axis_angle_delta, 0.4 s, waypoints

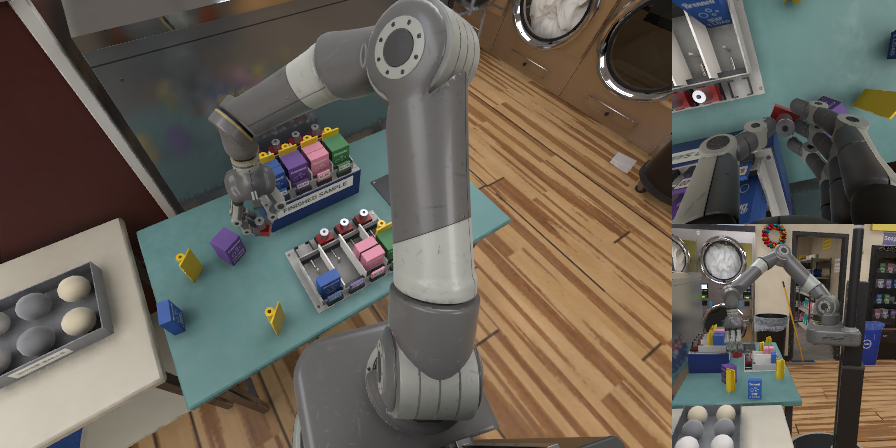R 523 210 1013, -13 5 -99, -3 100 5, 21, tips 0 -22 176, 30 16 177, 0 22 179, -30 16 177. Base. Head -14 56. Camera 9 139 1704, 54 -14 -83, -25 -97 0

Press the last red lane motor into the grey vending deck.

position: -2.8 -8.1 -3.0; rotation: -0.02 0.01 1.00 27.1; gripper: 0.6; thumb: 0.0 0.3 -0.1; index: 0.0 -0.1 0.0; middle: 0.0 -0.7 -0.2; ring: 0.0 -0.1 0.0
base: 0.0 0.0 0.0
